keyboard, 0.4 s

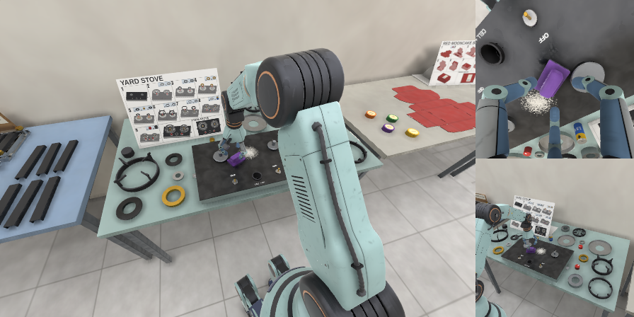R -13 575 535, 0 100 0, -65 0 76, 64, tips 0 -40 146, 34 20 147, -34 20 147. Base. Head -28 49. Camera 684, 0 76 65, 100 0 0

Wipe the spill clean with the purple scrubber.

> d2 f24 w1
